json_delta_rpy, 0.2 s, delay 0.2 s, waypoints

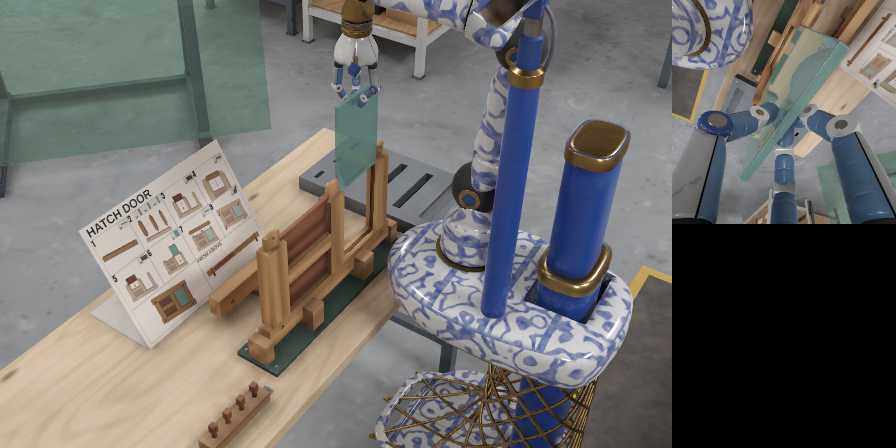R 344 68 431, 1 0 -100, 100 -2 1, 3, tips 0 -14 146, 6 5 144, -7 4 144. Base. Camera -423 1317 1286, 42 -65 -63, -84 -54 0

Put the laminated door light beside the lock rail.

{"arm": {"position": {"x": 0.3, "y": 0.0, "z": -64.6}, "rotation": {"roll": 0.0, "pitch": 0.1, "yaw": 0.0}, "grip": 0.14, "thumb": {"thumb_x": 0.0, "thumb_y": 32.0, "thumb_z": -24.0}, "index": {"index_x": -10.0, "index_y": -22.0, "index_z": -13.0}, "middle": {"middle_x": 12.0, "middle_y": -22.0, "middle_z": -14.0}}, "base": {"forward": 0.3, "left": 0.2, "turn_left": 0.0}}
